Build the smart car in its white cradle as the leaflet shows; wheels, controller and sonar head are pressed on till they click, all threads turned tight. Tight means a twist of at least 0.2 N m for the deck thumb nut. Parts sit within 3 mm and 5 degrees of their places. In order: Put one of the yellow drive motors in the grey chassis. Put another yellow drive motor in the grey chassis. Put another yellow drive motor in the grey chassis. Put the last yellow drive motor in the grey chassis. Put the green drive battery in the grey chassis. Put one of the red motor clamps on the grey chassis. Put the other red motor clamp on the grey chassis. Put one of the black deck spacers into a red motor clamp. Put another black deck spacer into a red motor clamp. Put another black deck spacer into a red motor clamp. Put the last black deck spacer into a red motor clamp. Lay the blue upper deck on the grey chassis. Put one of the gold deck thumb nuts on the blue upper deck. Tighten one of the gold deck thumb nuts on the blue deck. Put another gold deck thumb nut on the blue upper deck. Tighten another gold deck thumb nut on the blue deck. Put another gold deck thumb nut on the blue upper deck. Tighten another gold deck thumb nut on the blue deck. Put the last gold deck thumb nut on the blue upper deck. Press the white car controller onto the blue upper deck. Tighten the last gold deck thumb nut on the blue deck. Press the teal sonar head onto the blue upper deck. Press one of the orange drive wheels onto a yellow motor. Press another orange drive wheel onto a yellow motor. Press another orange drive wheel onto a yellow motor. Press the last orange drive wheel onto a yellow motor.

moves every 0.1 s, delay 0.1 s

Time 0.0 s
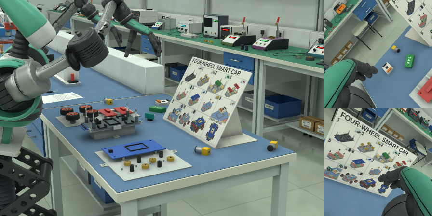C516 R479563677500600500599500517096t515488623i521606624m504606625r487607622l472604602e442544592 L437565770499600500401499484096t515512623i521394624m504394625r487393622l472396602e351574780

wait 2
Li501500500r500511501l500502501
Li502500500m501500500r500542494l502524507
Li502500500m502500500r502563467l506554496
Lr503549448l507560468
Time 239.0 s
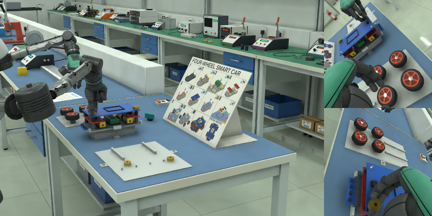C516 R432613659500600498505502600017t515530624i524561625m506562625r490543556l478542551e407576557 L401608751500600500455500589031t515477624i524430625m506430625r490460566l478461560e314581765

R500501500501556500500
R500500500500557500500t502513496e505481517
R500501500500559500500
R500500500500562500500e511471543
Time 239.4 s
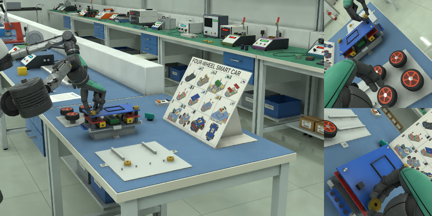C516 R432613659500600499574501568017t515530624i524561625m506562625r490543556l478542551e406572557 L401608751500600500455500589031t515477624i524430625m506430625r490460566l478461560e314581765

R500500500500564500500
R500500500499565500500t503515496m500492497e510475560
R500501500499564501500e502472562
R499501500499564501500e489460561
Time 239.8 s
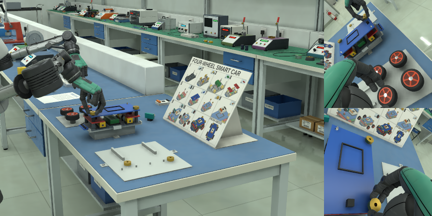C516 R433613659500600500599500488017t515530624i524561625m507562625r490543556l478542551e411562576 L401608751500600500455500589031t515477624i524430625m506430625r490460566l478461560e314581765

R499500500499565501500e483462559
R499500500499565500500e485476554
R500501500499557500500e487487544
R500500500499535500500
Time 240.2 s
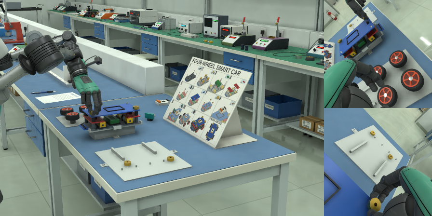C516 R432613659500600500553500415017t516530624i524561625m507562625r490543556l478542551e407549598 L401608751500600500455500589031t515477624i524430625m506430625r490460566l478461560e314581765

hold
Rt503514496m499493497
Rt503510497i498495498m499495498
Rt502508498i499496499m499496499
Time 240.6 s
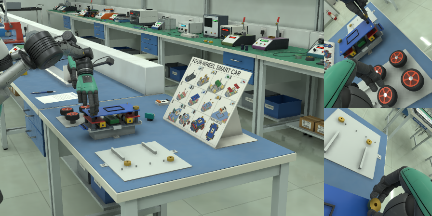C516 R433613659500600499525499403017t515530624i524561625m507562625r490543556l478542551e405547605 L401608751500600500455500589031t515477624i524430625m506430625r490460566l478461560e314581765

Rt501504499i500498499m500498499
Rt499500500i501500500m501500500
R499501500500483500500t500499500i500501500m501501500e498495491
R500501500500459500500t500499500i500501500m500502500
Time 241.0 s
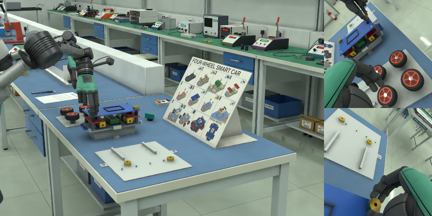C516 R432613659500600499525499403019t516529624i524562625m507563625r490543556l478542551e405547605 L401608751500600500455500589031t515477624i524430625m506430625r490460566l478461560e314581765

R499500500501441500500t500498500i500502500m500502500e498492461
R499500500500436501500t500496500i500503500m500504500e503503450
R499499500500436500500t500497500i500506500m500505500r500498504l501498503e507515443
R500500500500436500500r500499503l500499503e510531437
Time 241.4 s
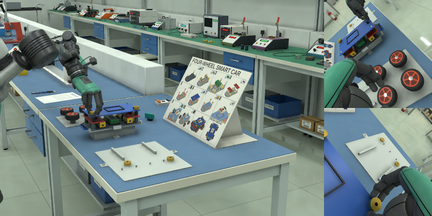C516 R432613659500600499581500442024t515526624i524564625m507566625r490543556l478542551e404545591 L401608751500600500455500589031t515477624i524430625m506430625r490460566l478461560e314581765

R500499499501436500500i499503500r500498506l500498505
R499500498500437500500m499500500r500499504
R499499499500439500500
R500499499500442500500r500500502l501500502e492529458
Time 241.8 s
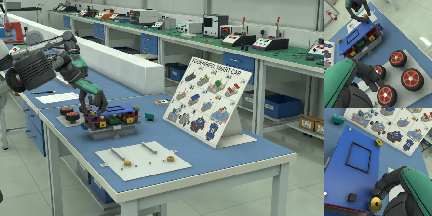C516 R432613659500600498597501526030t515524624i524569625m507570625r490540562l478539556e406558567 L401608751500600500455500589031t515477624i524430625m506430625r490460566l478461560e314581765

R501500499501444501500r500500502
R501500499501446501500r500500502l501500502
R501501500501447501500r500500502
R501500500500445501500r500500502l500500501e512524506
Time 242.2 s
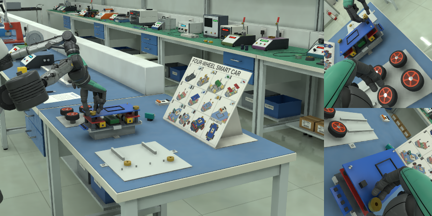C516 R432613659500600498550502587030t515524624i523569625m506569625r490540564l479539558e404569555 L401608751500600500455500589031t515477624i524430625m506430625r490460566l478461560e314581765

R501500500500443501500l500500501
R501500500500440501500
R501500500500438501500
R500500500500436501500
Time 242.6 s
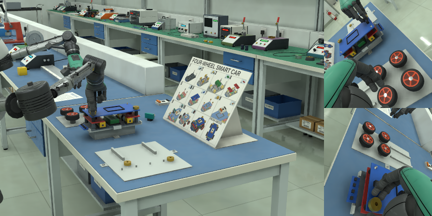C516 R432613659501600498474502597030t515524624i523569625m506569625r490540566l479539560e409576561 L401608751500600500455500589031t515477624i524430625m506430625r490460566l478461560e314581765

R500500501500435501500e518502556
R500500501500435501500e513495560
R499499501499437500500
R499499500499456500500e503493541
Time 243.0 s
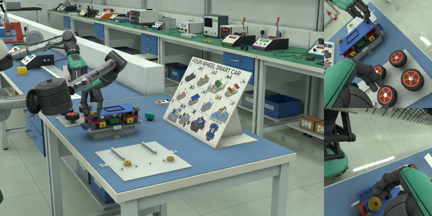C516 R433613659500600500409500541030t515524624i523569625m506569625r490540566l479539560e417578581 L401608751500600500455500589031t515477624i524430625m506430625r490460566l478461560e314581765

R499500500499479500500
hold
hold
hold
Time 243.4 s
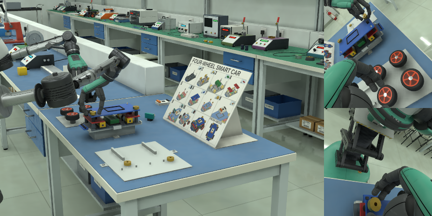C516 R432613659499600500400499502030t515524624i523569625m506569625r490540566l479539560e418576591 L401608751500600500455500589031t515477624i524430625m506430625r490460566l478461560e314581765

R500499500499501500500t500504500i500496500m500496500
Rt500505500m500495500
R500500499i500495500m500495500
R500500499t499504500i500496500m500496500
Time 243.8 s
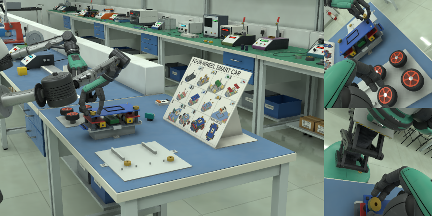C516 R433613659499600499400499503024t516527624i523566625m506566625r490540566l479539560e418576592 L401608751500600500455500589031t515477624i524430625m506430625r490460566l478461560e314581765

Rt500502500i500499500m500499500
R500500500500504500500t500506498i500498499m500497498r500500498l500500498
R500500500500524500500t501510496i499496498m500495497r500500497
R500500499500547499500t501510497r500500497l501500497
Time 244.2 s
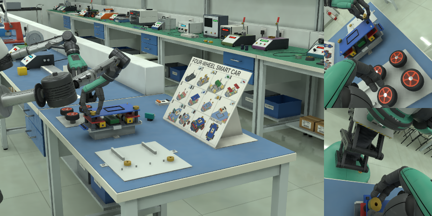C516 R432613659499600499400500504019t515530624i524564625m506564625r490540566l479539559e418576591 L401608751500600500455500589031t515477624i524430625m506430625r490460566l478461560e314581765

R500499498500561499500i499495499m500495499r500500497e491500444
R499499499501564500500t501510498i499494499m500494499r500500497l501501498
R499499499501565500500t502512497i499492498m500493498r500500497l501500498e481496444
R500500500501564500500t502514496m500492497r500500497l500500498
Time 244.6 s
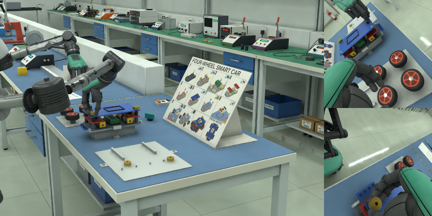C516 R433613659500600498429502570017t515531624i524563625m506563625r490540562l479540556e414577572 L401608751500600500455500589031t515477624i524430625m506430625r490460566l478461560e314581765

R500500500501561500500l500500498
R499499500501558499500r500501497l500500498e481491470
R499499500501555499500l500501498
R499499500500554500500
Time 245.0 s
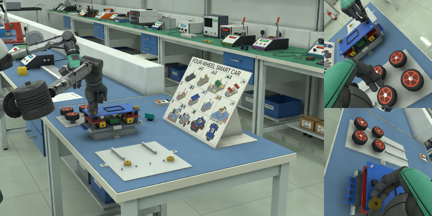C516 R432614659500600498506502600016t515532624i524563625m506563625r490540558l479540553e406574557 L401608751500600500455500589031t515477624i524430625m506430625r490460566l478461560e314581765

R500500500500555500500
R500500500500556500500r499501499l500501499e503479517
R500500501500558499500
R500500501500561500500e509469542
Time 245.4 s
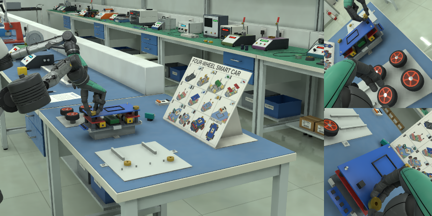C516 R432614659500600498573501569016t515532624i524563625m506563625r490541557l478541552e405568557 L401608751500600500455500589031t515477624i524430625m506430625r490460566l478461560e314581765

R500500501500564500500r500502499
R501499501500565500500e507471560
R501500500499565500500
R500500500499564500500e498479561
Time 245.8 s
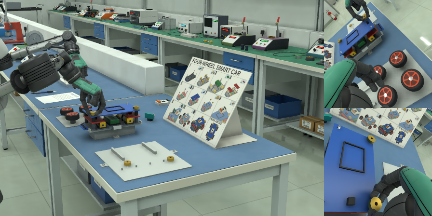C516 R433613659500600500600500490016t515531624i524562625m506563625r490543556l478542551e409557576 L401608751500600500455500589031t515477624i524430625m506430625r490460566l478461560e314581765

R500500501499564500500e491478559
R500500500499565500500e486479555
R500499500499560501500e488487545
R499499500500538501500
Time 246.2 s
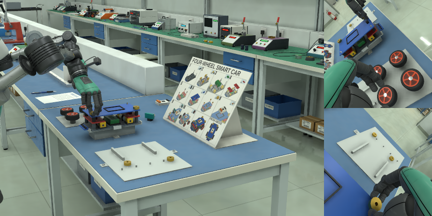C516 R433613659501600499556499417016t515531624i524562625m506562625r490543556l478542551e407549598 L401608751500600500455500589031t515477624i524430625m506430625r490460566l478461560e314581765

hold
hold
R499499500500500500500t503510497i499496498m500496498
hold
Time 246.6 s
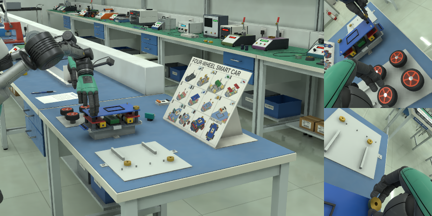C516 R433613659500600499525499403016t515531624i524562625m506562625r490543556l478542551e405548605 L401608751500600500455500589031t515477624i524430625m506430625r490460566l478461560e314581765

Rt502509498i499495499
Rt500504499i499497500m500498499
Rt499500500i500499500m500499500
R500500500500485500500t500499500i500501500m500501500
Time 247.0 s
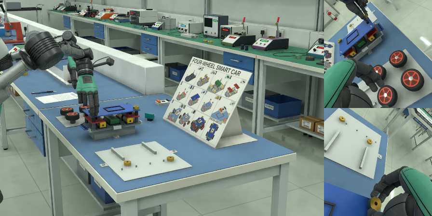C516 R433613659500600499525499403018t516531624i524564625m506563625r490543556l478542551e405548605 L401608751500600500455500589031t515477624i524430625m506430625r490460566l478461560e314581765

R500500500500461500500t500498500i500501500m500501500
R500499499500443500500t500498500i500502500m500502500e498492462
R499499499500437501500t500497500i500503500m500503500
R499499499500436500500t500497500e505513444
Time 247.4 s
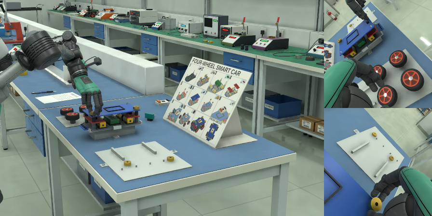C516 R433613659500600499572499431022t516528624i524565625m506565625r490543556l478542551e405546597 L401608751500600500455500589031t515477624i524430625m506430625r490460566l478461560e314581765

R499500500500436500500m500502500r500499501l500499501e509528438
R500501500500436500500i500501500m500502500r500499502l500499504
R500500499500436500500t499499500i500501500r500498506l500499503
R499500498500438500500i500501500r500499504l501499505
